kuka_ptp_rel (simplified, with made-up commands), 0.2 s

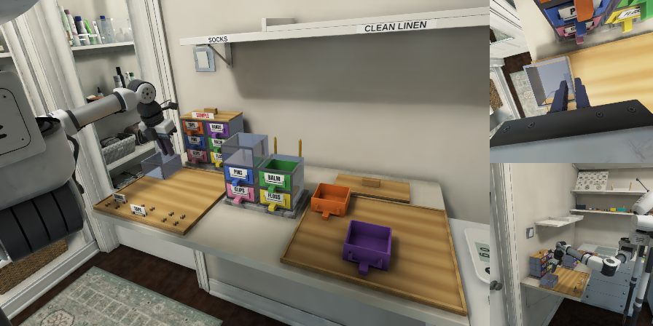R joints -75 88 80 95 97 85 161, 771 258 101, 26 0 -96, 0 -100 0, 14. Torso joints 654. Base. Camera 89 -408 456, 80 43 -42, 45 -89 -8

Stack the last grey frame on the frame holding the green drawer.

PTP_REL {A1 -0.20, A2 -0.99, A3 1.16, A4 0.24, A5 1.03, A6 -1.06, A7 -0.02}
